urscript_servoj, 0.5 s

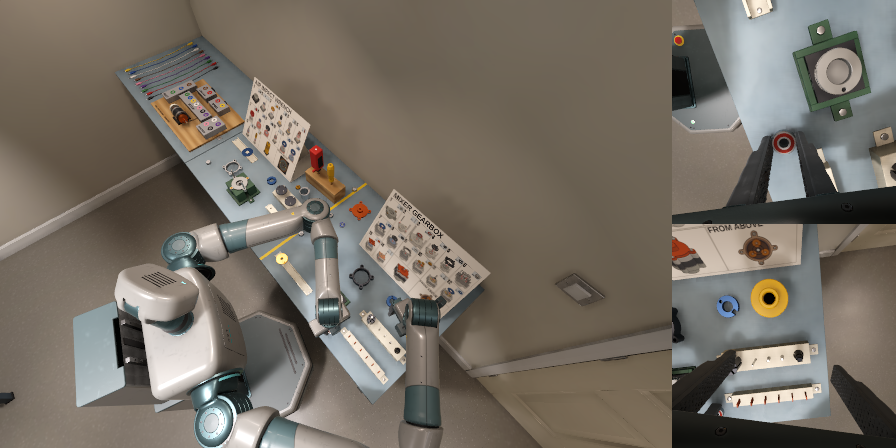R joints 102 43 -90 101 -80 96 -121, 603 -241 152, 0 0 -100, 0 -100 0, 128. L joints 84 2 -88 113 -94 94 27, 408 -107 18, -1 0 -100, 100 9 0, 31. Torso joints 634. Base. Camera 345 -317 1173, 20 45 -87, 91 -42 -1
servoj([1.7887, 0.7525, -1.5772, 1.7689, -1.3879, 1.6783, -2.1141]) # right
rq_move(0) # right
servoj([1.4706, 0.0267, -1.5351, 1.9759, -1.6486, 1.6418, 0.4644]) # left
rq_move(194) # left
set_torso([0.634])
set_base([0.000, 0.000, 0.0000])

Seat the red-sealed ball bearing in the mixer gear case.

servoj([1.7889, 0.7513, -1.5773, 1.7686, -1.3878, 1.6786, -2.1133]) # right
servoj([1.5690, 0.1790, -1.4165, 2.0690, -1.4975, 1.7075, 0.4146]) # left
rq_move(255) # left
